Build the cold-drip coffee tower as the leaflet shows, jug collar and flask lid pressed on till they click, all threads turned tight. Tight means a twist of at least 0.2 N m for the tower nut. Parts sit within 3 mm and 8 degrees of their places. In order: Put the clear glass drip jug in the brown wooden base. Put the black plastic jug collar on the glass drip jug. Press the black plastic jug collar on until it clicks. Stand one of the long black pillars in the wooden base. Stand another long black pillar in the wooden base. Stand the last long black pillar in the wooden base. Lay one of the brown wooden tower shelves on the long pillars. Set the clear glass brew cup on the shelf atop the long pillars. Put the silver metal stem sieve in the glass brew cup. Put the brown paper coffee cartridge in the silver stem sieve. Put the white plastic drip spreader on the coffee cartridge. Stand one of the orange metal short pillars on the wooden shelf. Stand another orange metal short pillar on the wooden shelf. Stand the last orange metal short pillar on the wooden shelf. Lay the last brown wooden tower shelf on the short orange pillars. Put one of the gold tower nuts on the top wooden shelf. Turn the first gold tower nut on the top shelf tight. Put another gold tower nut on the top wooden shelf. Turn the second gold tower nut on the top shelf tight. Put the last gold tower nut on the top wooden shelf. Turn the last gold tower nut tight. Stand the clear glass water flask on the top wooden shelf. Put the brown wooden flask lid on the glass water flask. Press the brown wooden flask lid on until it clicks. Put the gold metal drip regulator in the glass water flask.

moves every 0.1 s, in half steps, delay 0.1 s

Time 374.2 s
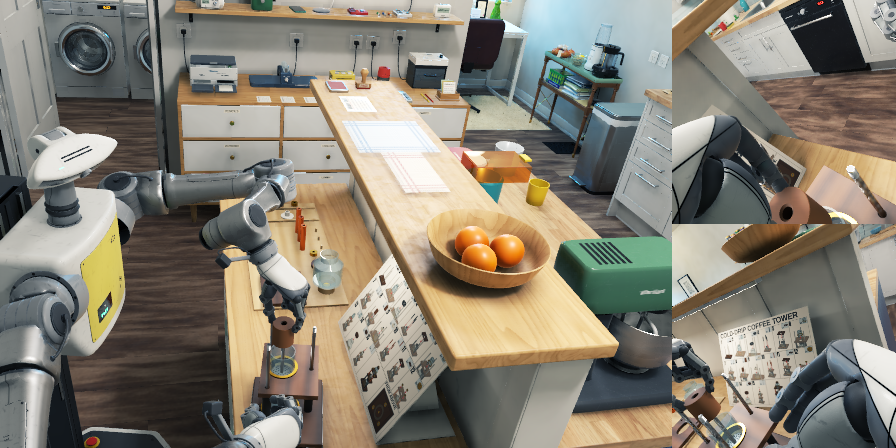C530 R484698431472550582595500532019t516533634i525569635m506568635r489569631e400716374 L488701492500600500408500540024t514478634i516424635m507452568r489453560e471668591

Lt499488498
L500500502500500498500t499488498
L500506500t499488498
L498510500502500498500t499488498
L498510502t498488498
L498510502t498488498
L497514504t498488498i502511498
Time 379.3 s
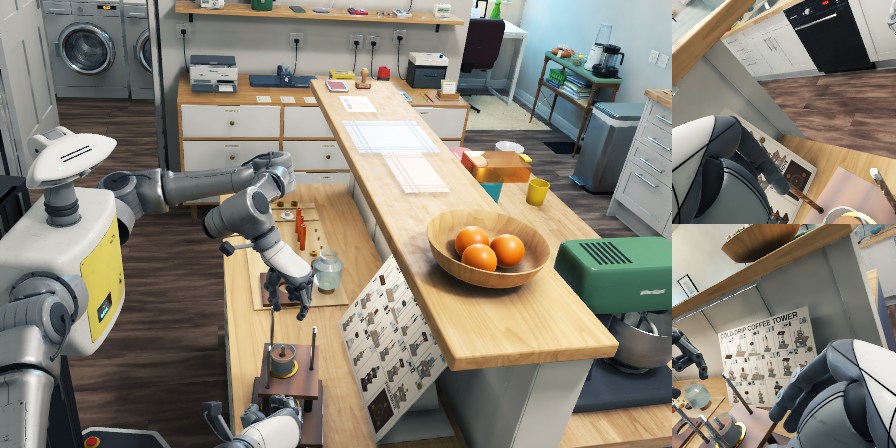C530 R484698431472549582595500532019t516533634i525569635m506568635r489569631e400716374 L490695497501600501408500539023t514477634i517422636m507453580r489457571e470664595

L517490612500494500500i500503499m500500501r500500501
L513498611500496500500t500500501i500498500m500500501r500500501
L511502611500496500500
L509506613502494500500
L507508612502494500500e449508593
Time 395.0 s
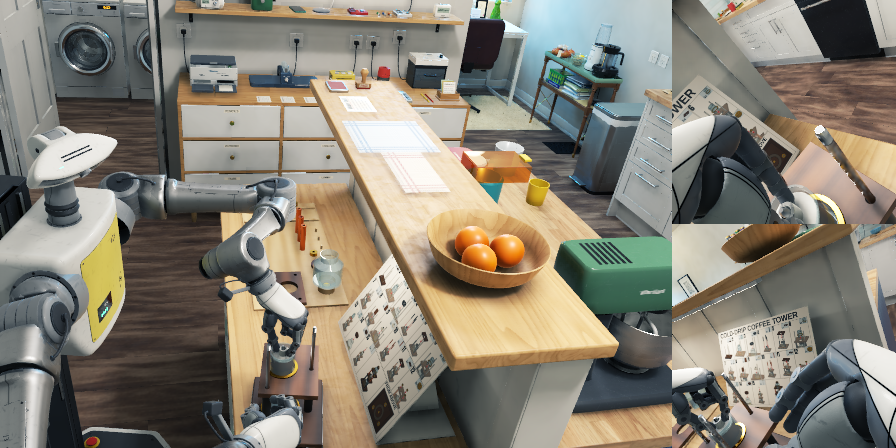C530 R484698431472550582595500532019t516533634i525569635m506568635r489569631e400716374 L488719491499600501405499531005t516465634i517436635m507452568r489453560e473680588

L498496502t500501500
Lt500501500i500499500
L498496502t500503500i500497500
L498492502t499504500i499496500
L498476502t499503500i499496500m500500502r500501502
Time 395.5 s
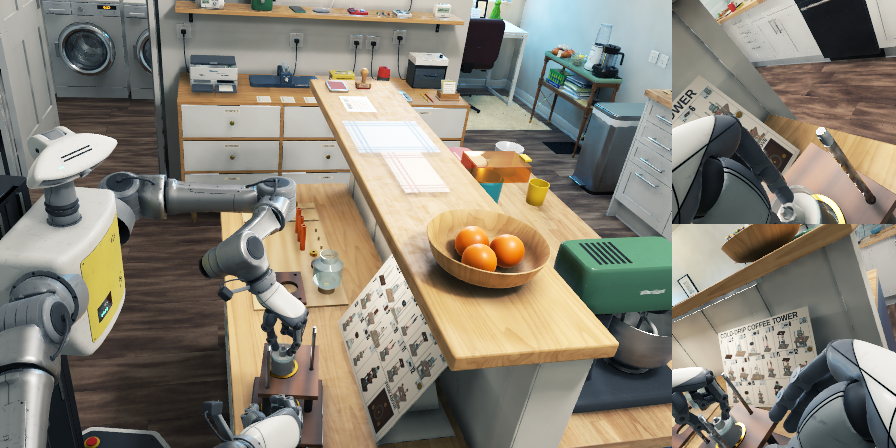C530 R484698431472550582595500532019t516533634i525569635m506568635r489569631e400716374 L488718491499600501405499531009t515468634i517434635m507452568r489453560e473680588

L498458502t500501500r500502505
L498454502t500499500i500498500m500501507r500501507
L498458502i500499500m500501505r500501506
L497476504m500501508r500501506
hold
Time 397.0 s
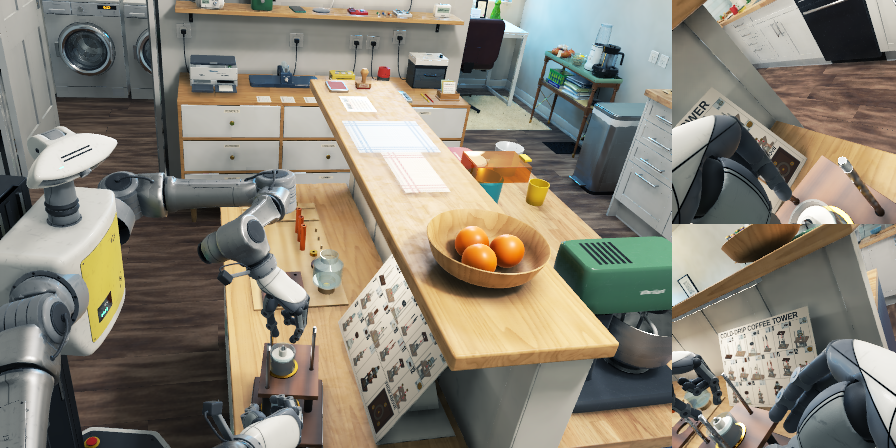C530 R484698431472550582595500532019t516533634i525569635m506568635r489569631e400716374 L488709491499600501405499531012t515469634i517429635m506453579r489456571e472674587

L517454537m500500501
L529460565496500501500e490486563
L533474592494500501500e484498591
L532486608494500501500
L527498613496500501500
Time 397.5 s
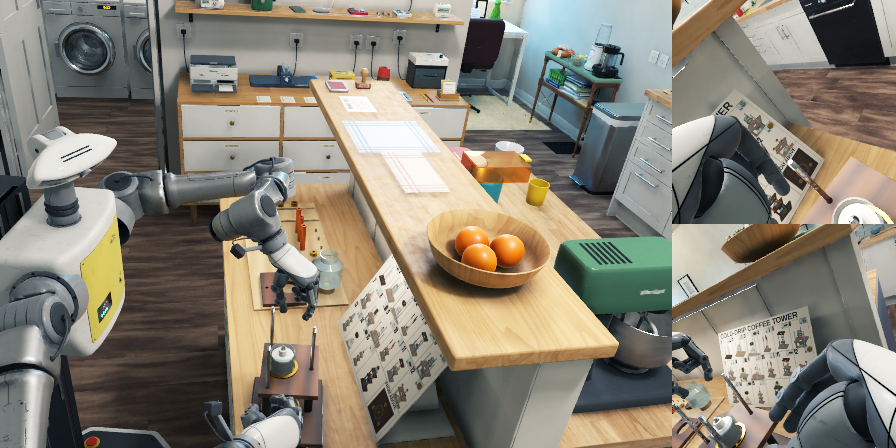C530 R484698431472549582595500532019t516533634i525569635m506568635r489569631e400716374 L494700503499600498405500531021t514475634i517424635m506453580r489456571e470670600

L525504613495498503500
L521510614493498503500
L517514614493500503500
L515516616493500503500
L515518616491498503500
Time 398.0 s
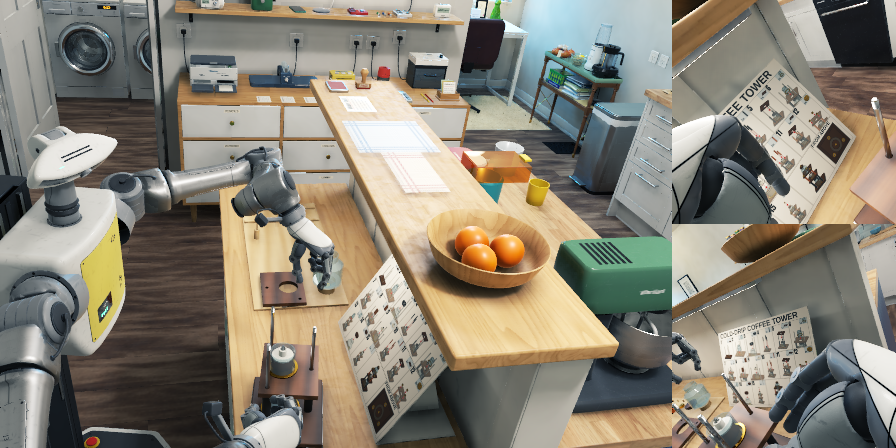C530 R484698431472550582595500532019t516533634i525569635m506568635r489569631e400716374 L500701533497600492405499531021t514475634i517423635m506453580r489456571e459677629

L513522617491498503500e425516594
L509522617491500503500
L507522614491500503500
L507524614491498503500
L505528614491498503500
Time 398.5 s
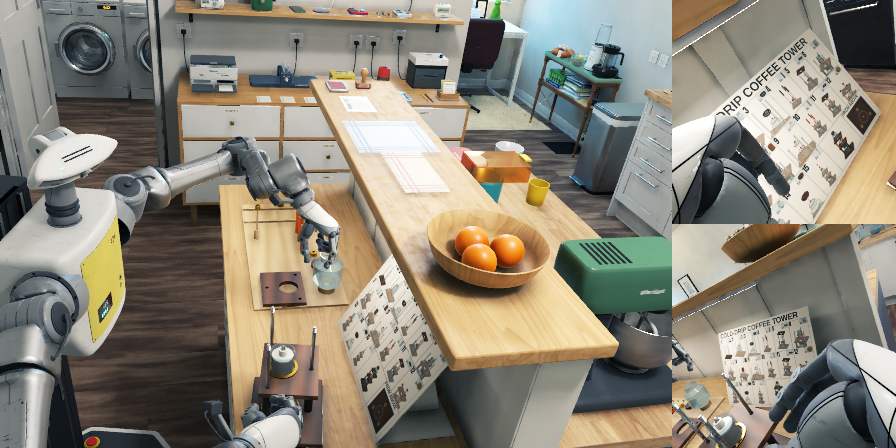C530 R484698431472550582595500532019t516533634i525569635m506568635r489569631e400716374 L503707563495599484405500531021t514475634i517423635m506453580r489456571e439681654

L503528616490500502500
L501528615490500502500
L501528615490498502500
L499530613491498505500e431480530
L497530613491498505500
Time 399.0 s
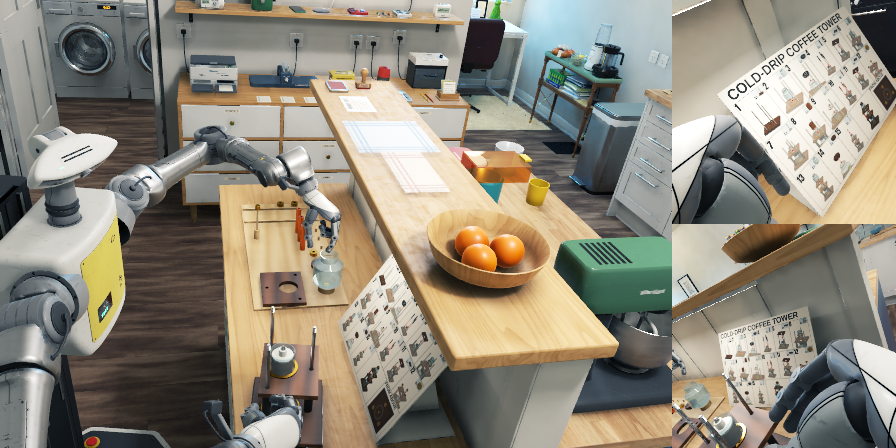C530 R484698431472550582595500532019t516533634i525569635m506568635r489569631e400716374 L504715592493597475405500530021t514475634i517423635m506453580r489456571e415680669

L493530612491498503500
L491532612492498501500
L489532612494500501500
L489532612493500503500
L485534611493500503500
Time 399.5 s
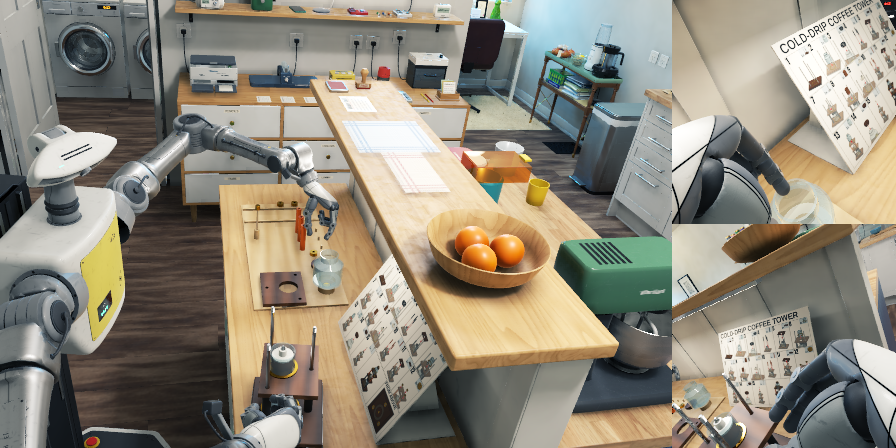C530 R484698431472550582595500532019t516533634i525569635m506568635r489569631e400716374 L503723622491594468404500529021t514475634i517423635m506453580r489456571e399675674

L483534609493500503500
L479534610496500501500
L476534608496500501500
L470534603496500501500e494506501
L466532594495500503500e498510502
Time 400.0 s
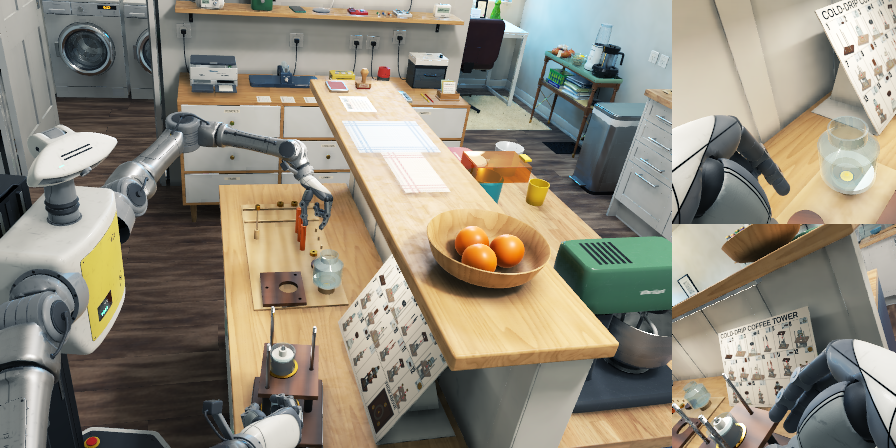C530 R484698431472550582595500532019t516533634i525569635m506568635r489569631e400716374 L498733651489592462404501529021t514475634i517423635m506453580r489456571e393676675

L467522572
L471516546
L483506520
L493500505
L498498498500500500500
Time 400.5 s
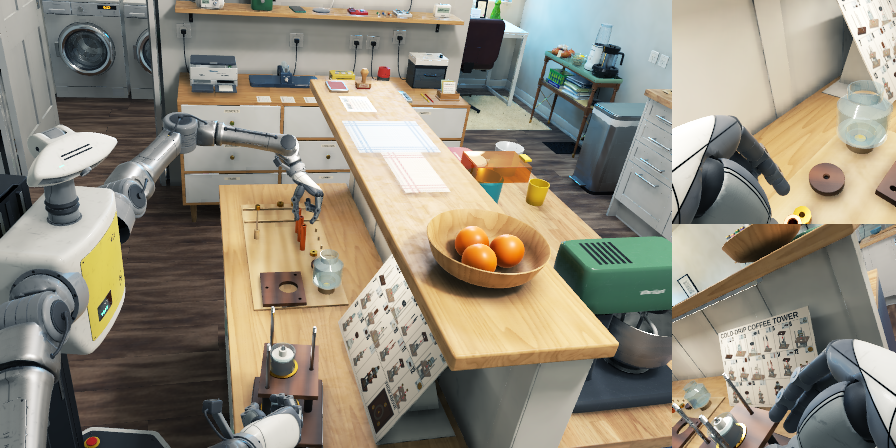C530 R484698432472550582595500532019t516533634i525569635m506568635r489569631e400716374 L491738667488591459404500529021t514475634i517423635m506453580r489456571e391676675

hold
hold
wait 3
L498498498
hold
hold
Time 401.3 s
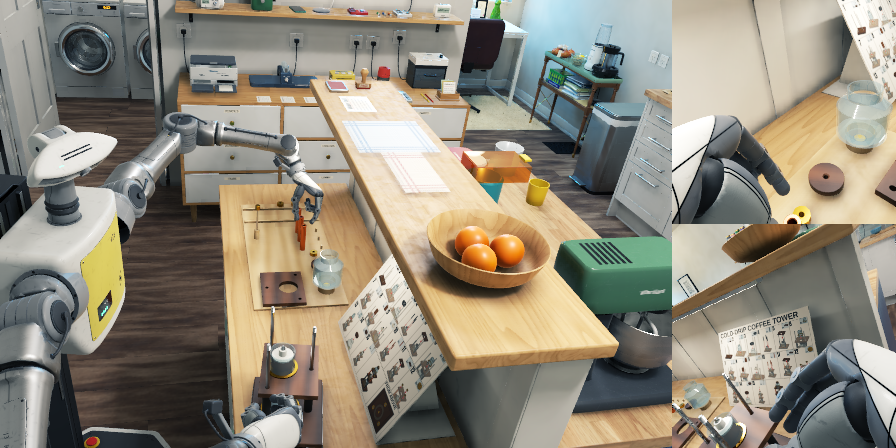C530 R484698431472550582595500532019t516533634i525569635m506568635r489569631e400716374 L491738667488591459404500529021t514475634i517423635m506453580r489456571e391677675

hold
L496514499t501495500i500503500
L496528499i499505500
L498534500
L498528500t500496499i500503499m500500499
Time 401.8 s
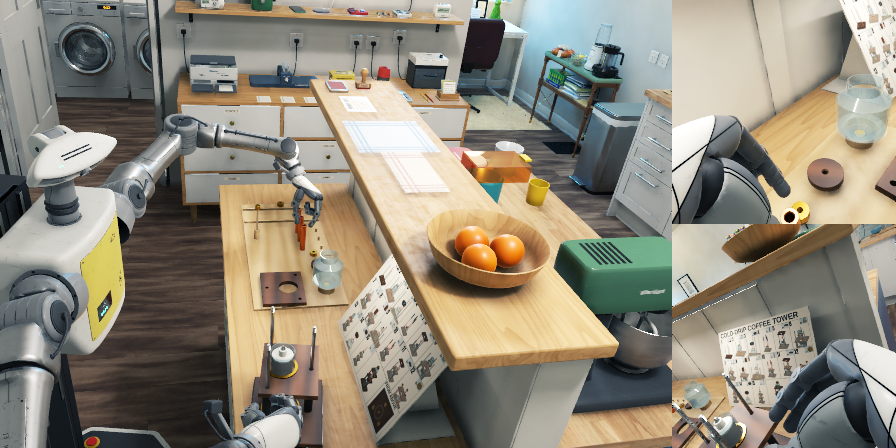C530 R484698431472550582595500532019t516533634i525569635m506568635r489569631e400716374 L491742667488591459404500529015t515471634i516426636m506453580r489456571e391678676

L496518499t501492498i501507498m500500497r500500498
L496508499t500499500i500502500m500499500r500500501
L498502500t500497500i500504500m500499500r500500499
Lt500495499i501507499m500500497r500500497
Lt499503500i499498500m500500501r500500501
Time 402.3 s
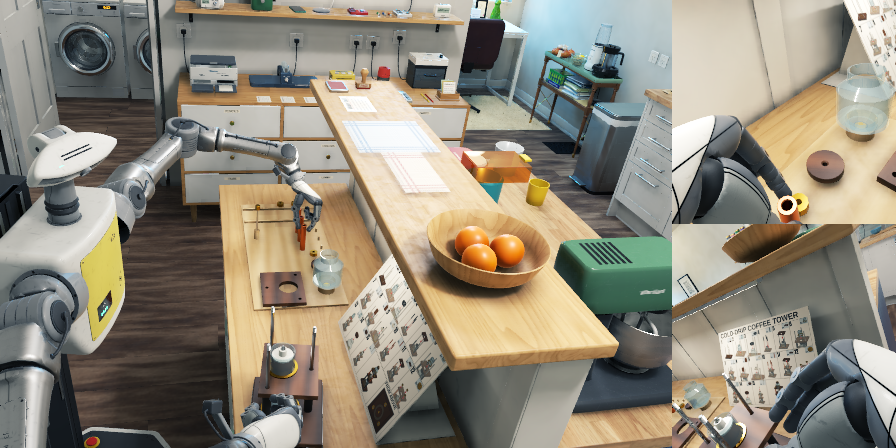C530 R484698431472550582595500532019t516533634i525569635m506568635r489569631e400716374 L491746667488591459404500529008t516467634i517432635m507453579r489456570e392680676

Lr500500502
Lt499502501i499498501
L498500498t501494499i501506499m500500499r500500499
Lt501488497i502512497m500500496r500500497
Lt500499500i500501500m500500501r500500501
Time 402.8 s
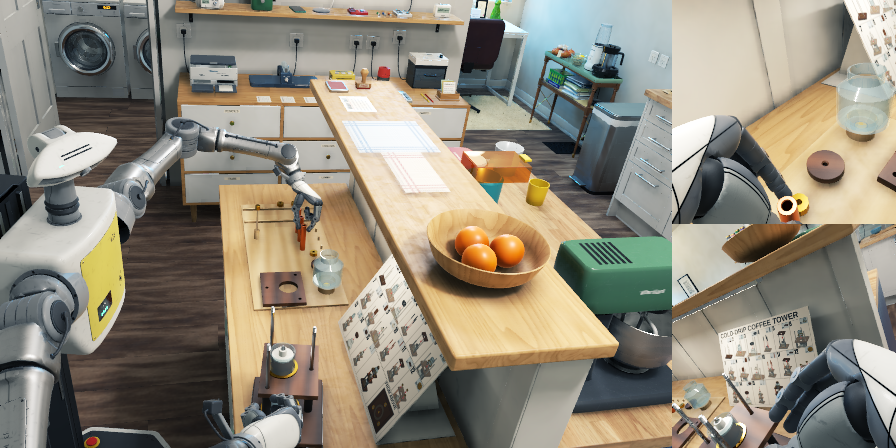C530 R484698431472550582595500532019t516533634i525569635m506568635r489569631e400716374 L491746667488591459404500529006t516465633i517434635m507453579r489456571e392680676

Lm500500502r500500501
Lt500497499i500503499m500500501r500500501
Lt500490497i501510497m500500496r500500497
Lt501489497i502511497
L498494500t500490497m500500497r500500497
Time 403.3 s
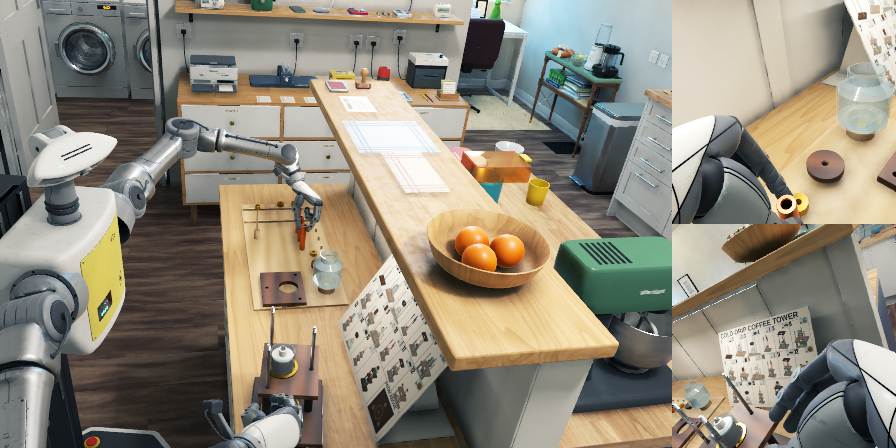C530 R484698431472550582595500532019t516533634i525569635m506568635r489569631e400716374 L491747667488591459404500529004t516464633i517435634m507453577r489456569e392681676

L498476500t500490497m500500497r500500497
L498454498500498500500t500490498m500500497r500500497
L498440484t501490498m500500497r500500497
L499434465500496500500t501490498i501510497m500500497r500499497
L501432439500496500500t501489497i501511497m500500497r500499497
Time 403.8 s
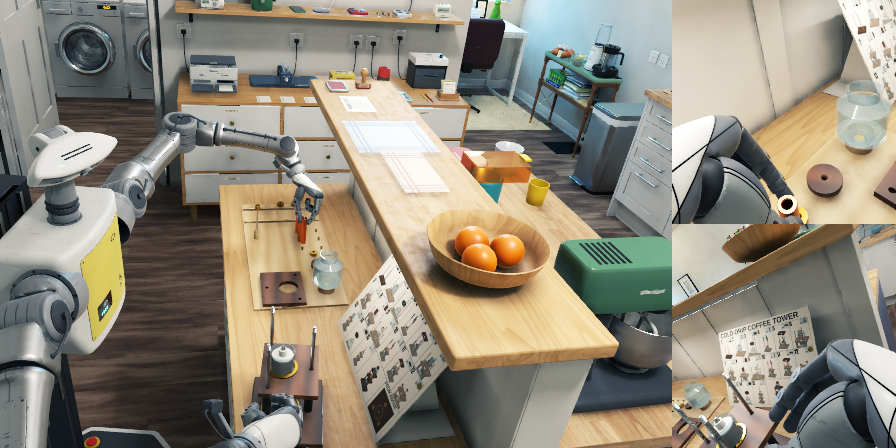C530 R484698432472550582595500532019t516533634i525569635m506568635r489569631e400716374 L491737665488591459404500528003t516463634i518435635m507453573r489456565e390676676

L502432419500496500500
L504438406500494500500t501489497m500500497r500499498
L503444401500494500500t501489496m500499498
L503446399498494500500t501489496m500499498r500499498
L503450399498492500500t501489496r499499499
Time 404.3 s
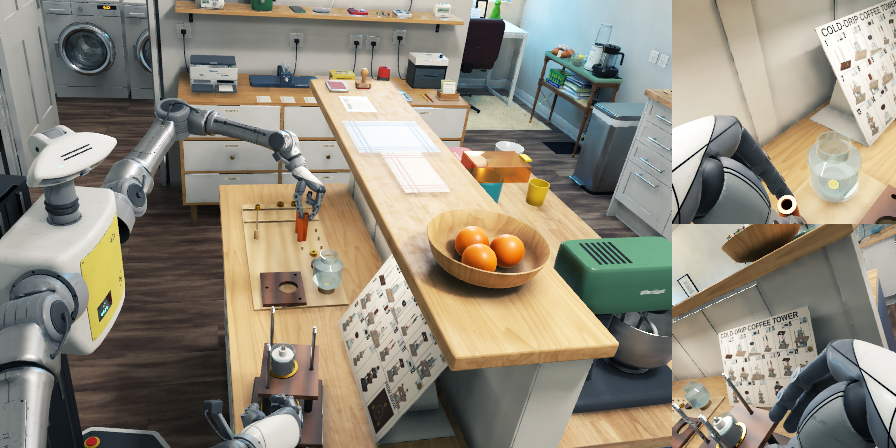C530 R484698431472550582595500532019t516533634i525569635m506568635r489569631e400716374 L493722642490591460403499523003t516463634i517435635m507452569r489455561e387666674

L505454398498492500500t501489497
L505454398498492498500
L504456395498490498500t501489497
L504456395498490500500t501489497
L504458395498490500500t501489497i502511496e551526496
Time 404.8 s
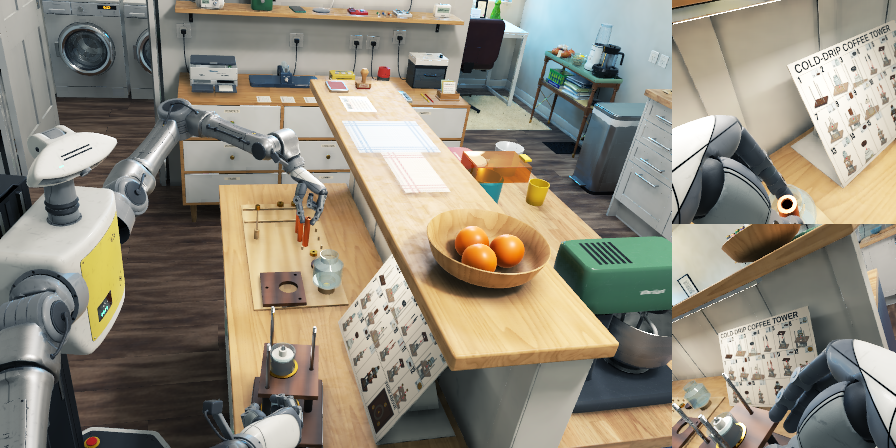C530 R484698431472550582595500532019t516533634i525569635m506568635r489569631e400716374 L495710615494591459401500515004t516463634i517435635m507452568r488454560e389665674

L506458396498490500500t501489497
L504460395498490500500t501489497
L504462395500488500500t501489496
L504462393500488500500t501488496
L504462393498490498500t501488497
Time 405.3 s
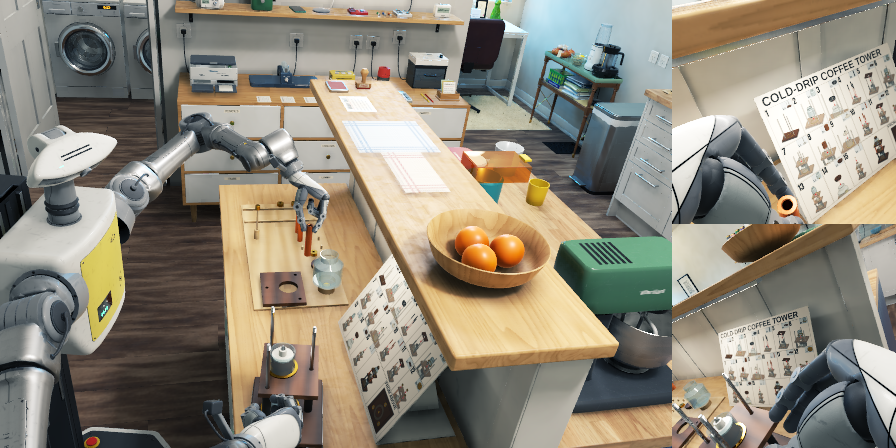C530 R484698431472550582595500532019t516533634i525569635m506568635r489569631e400716374 L497699587497591458400499505004t516464634i518436635m507452568r488454560e407673671

L504464393498490498500t501489497
L504464393500490500500
L504464393500490500500
L502466393498490500500
L502466393498490500500e594482411
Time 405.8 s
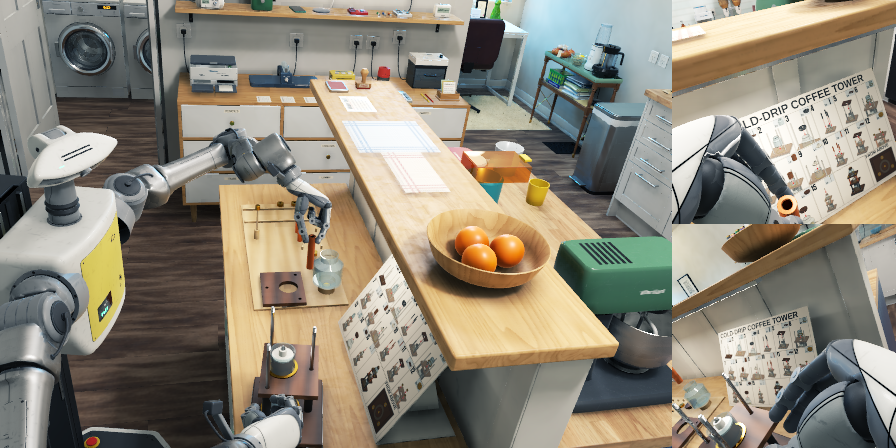C530 R484698431472550582595500532019t516533634i525569635m506568635r489569631e400716374 L499690558502591458400500495004t516463634i518436635m507452568r488454560e434677657

L504466393500490500500e587474408
L504468393500492498500
L504470393500492498500
L504470393500492498500
L504472393498492500500
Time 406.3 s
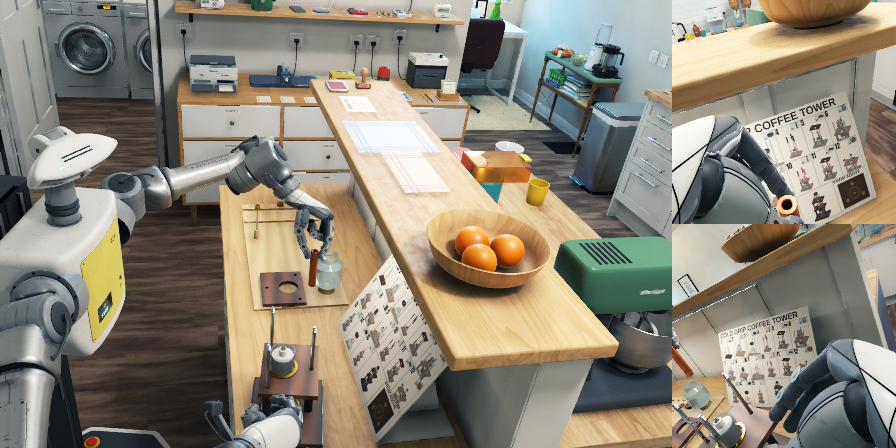C530 R484698431472550582595500532019t516533634i525569635m506568635r489569631e400716374 L501682529505591459401500487004t516463634i518436635m507452568r488454560e457671632

L504474393498494500500
L504476395498494498500
L503482397500494498500
L502488405500494498500e519474402
L501500429
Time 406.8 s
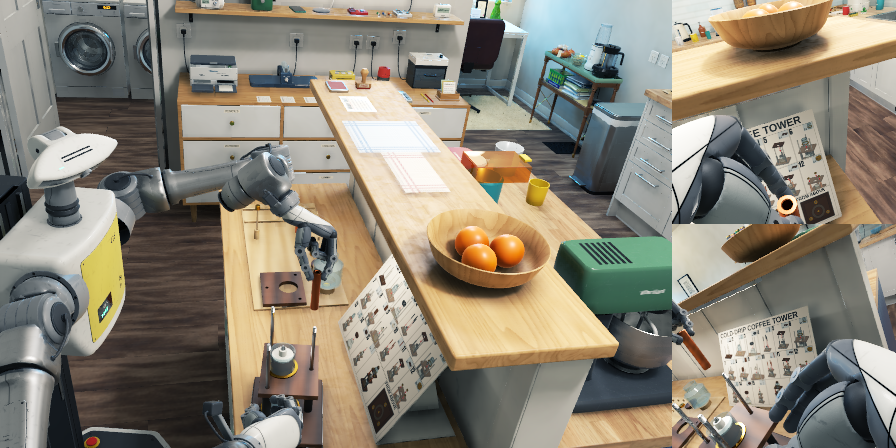C530 R484698431472550582595500532019t516533634i525569635m506568635r489569631e400716374 L503677501508591459402500481004t516463634i518436635m507452568r488454560e468664603

L500508458
L500508484
L498502500498498500500
hold
L496498501498500500500
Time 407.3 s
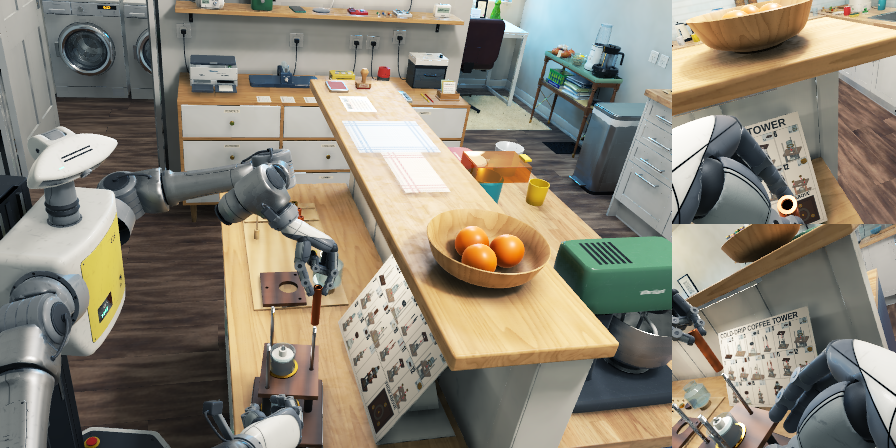C530 R484698431472550582595500532019t516533634i525569635m506568635r489569631e400716374 L504678492509591459402500479004t516463634i518436635m507452568r488454560e470662593

hold
L498504502
L497508504
L497510504
L497508504
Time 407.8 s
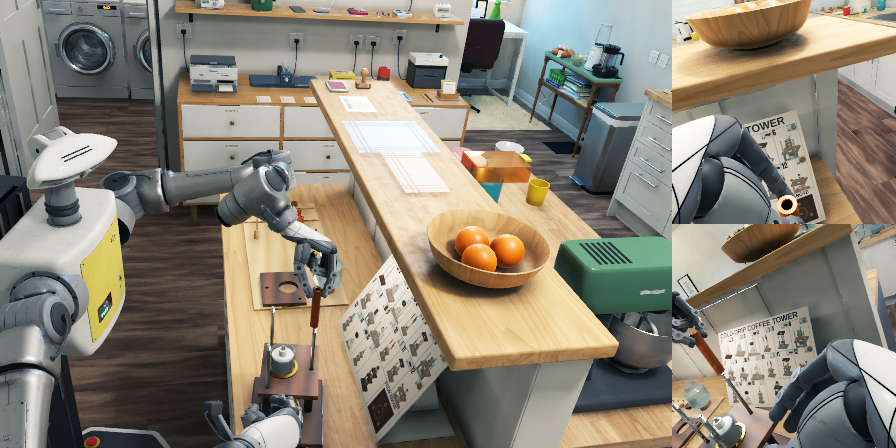C530 R484698431472550582595500532019t516533634i525569635m506568635r489569631e400716374 L503680492509591458402500479004t516463634i518436635m507452568r488454560e470663593

L498508502
L498508502
L498506502
hold
hold
L497494504
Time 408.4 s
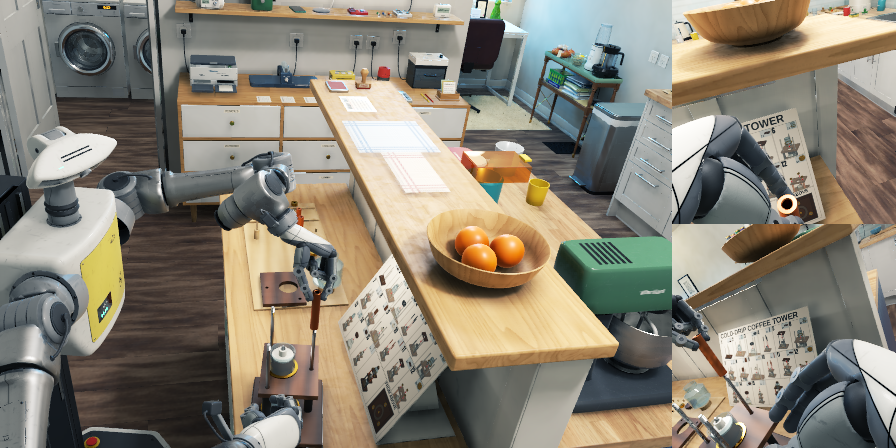C530 R484698431472550582595500532019t516533634i525569635m506568635r489569631e400716374 L503681492509590458402500479004t516463634i518436635m507452568r488454560e470664593

L497488504
L498488502
hold
L497496504500500498500
hold
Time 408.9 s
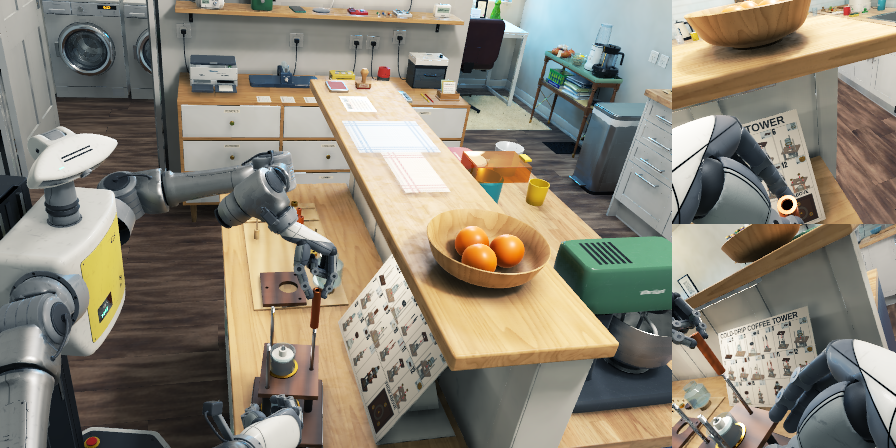C530 R484698431472550582595500532019t516533634i525569635m506568635r489569631e400716374 L503680492509591458402500479004t516464634i518436635m507452568r488454560e470663593

hold
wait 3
L497498504
hold
hold
hold
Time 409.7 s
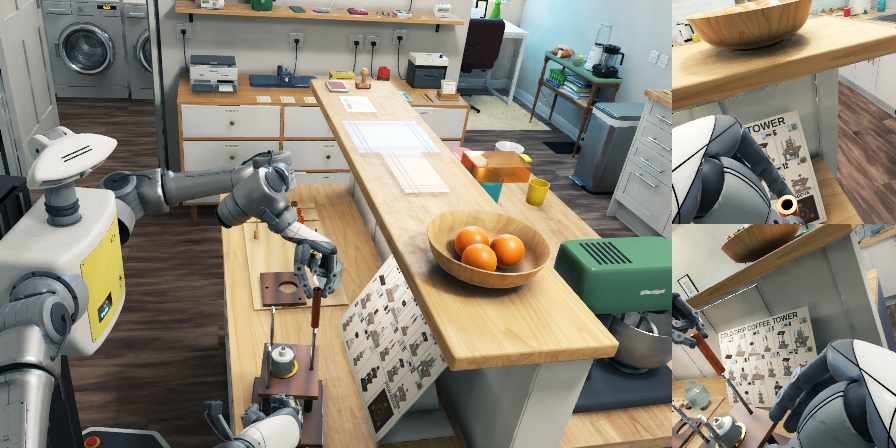C530 R484698431472550582595500532019t516533634i525569635m506568635r489569631e400716374 L504680492509591459402501479004t516464634i518436635m507452568r488454560e470663593

L497500504502500500500
L497502504
L498506502502500500500
L498510502
hold
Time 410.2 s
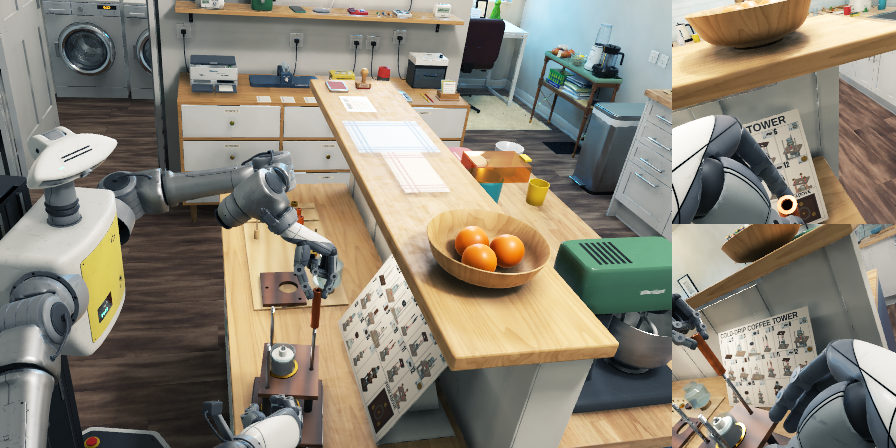C530 R484698431472550582595500532019t516533634i525569635m506568635r489569631e400716374 L504681493509591460402501479004t516464634i518436635m507452568r488454560e470664593

L497502504
hold
Lt503488496i501510497
hold
L498502502
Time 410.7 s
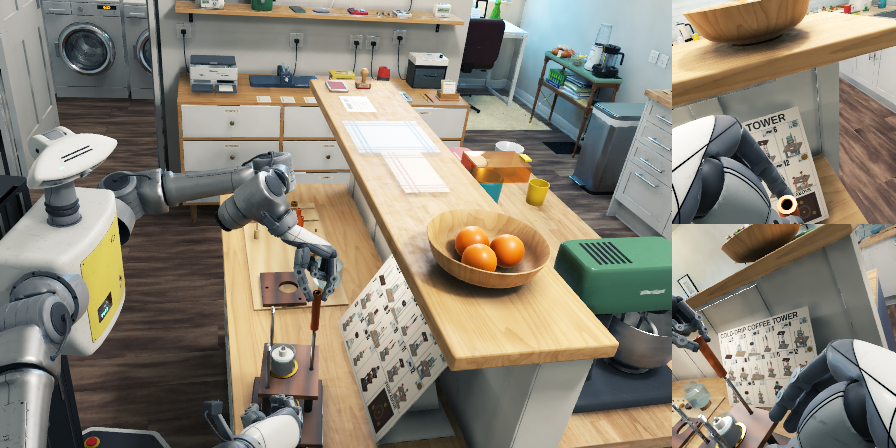C530 R484698431472550582595500532019t516533634i525569635m506568635r489569631e400716374 L504682493509591460402501479004t516463634i517435635m507452568r488454560e470664593

L498506502
L496512501
L495516503
L497512504
hold
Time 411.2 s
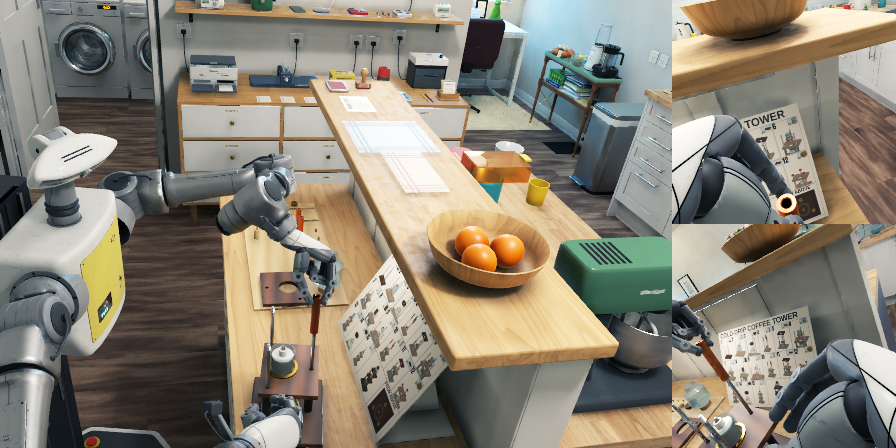C530 R484698431472550582595500532019t516533634i525569635m506568635r489569631e400716374 L503685493509591460402501479003t516463633i517435635m507452568r488454560e471666593

hold
hold
L500496502
L500490502
L500490500
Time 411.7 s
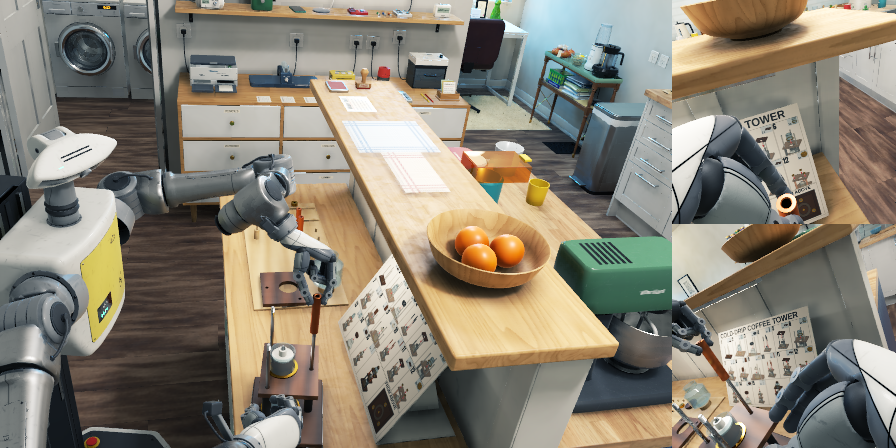C530 R484698431472550582595500532019t516533634i525569635m506568635r489569631e400716374 L504684493509591460402500479003t516463633i517435635m507452568r488454560e471666593

hold
L497502504
L497510504
L497508504
L498504502
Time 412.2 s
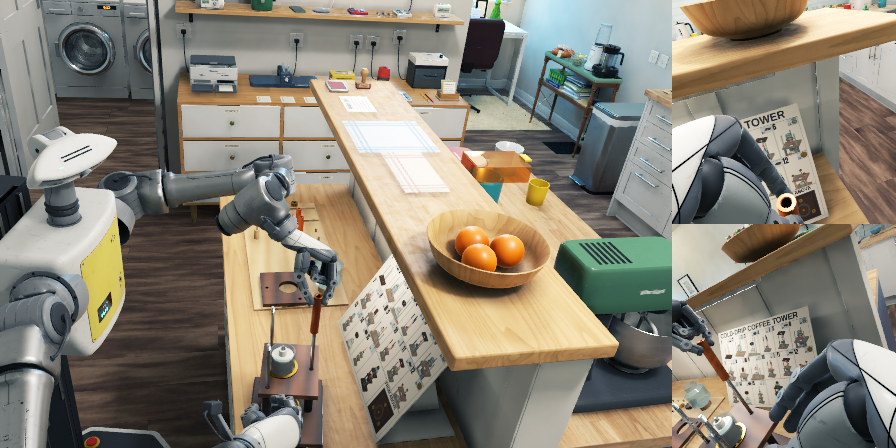C530 R484698431472550582595500532019t516533634i525569635m506568635r489569631e400716374 L504685493509591460402501479003t516462633i517435635m507452568r488454560e471666593

L498504502t502490497i502512496
hold
L498502502
L499494504
L500486502
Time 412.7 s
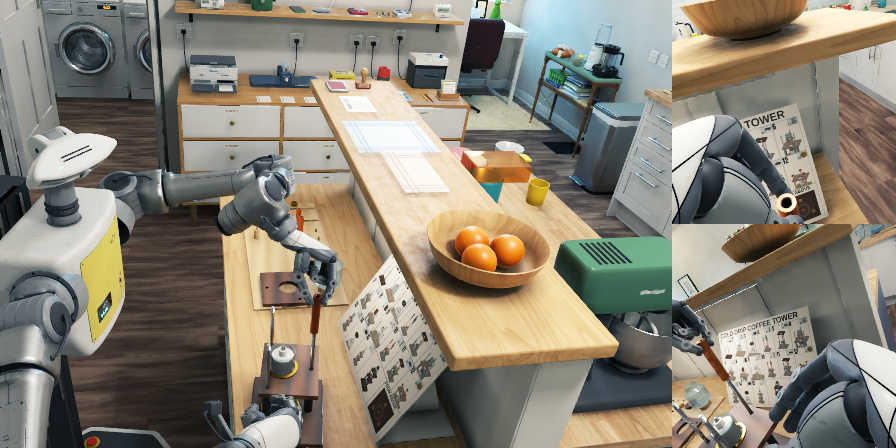C530 R484698431472550582595500532019t516533634i525569635m506568635r489569631e400716374 L504685492509591460402501479003t516463633i517435635m507452568r488454560e471666593

L498486502
hold
hold
L497498504
hold
L496500501
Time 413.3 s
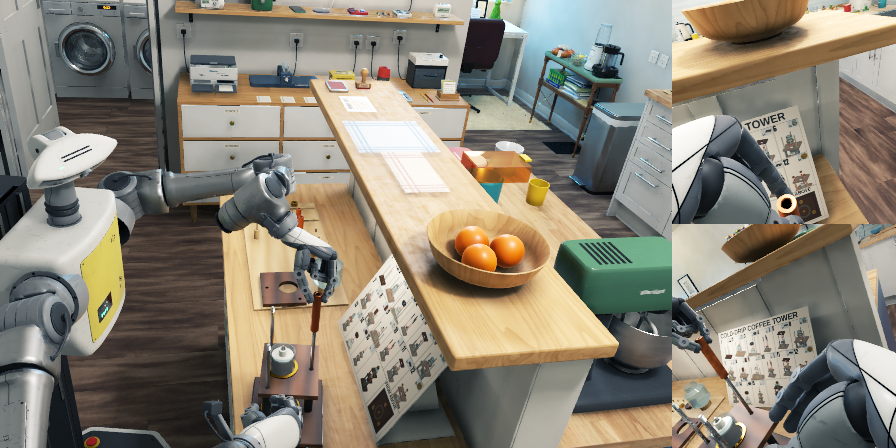C530 R484698431472550582595500532019t516533634i525569635m506568635r489569631e400716374 L504683493509591460402501479003t516463633i517435635m507452568r488454560e471665593

L496504501502500498500
L496508501
L496512501500500498500
hold
L497502504
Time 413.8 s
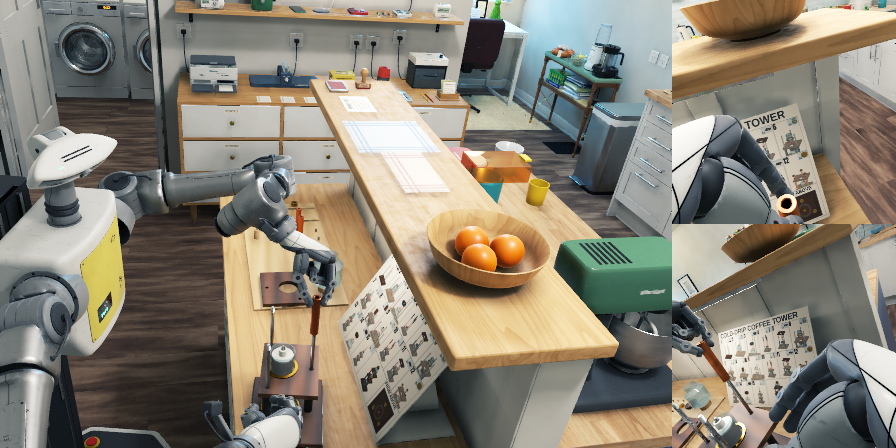C530 R484698431472550582595500532019t516533634i525569635m506568635r489569631e400716374 L503685492510592461402502479003t516463633i517435635m507452568r488454560e471666593

hold
hold
L498518502e501508504
L497540504
L497560504
L497572504
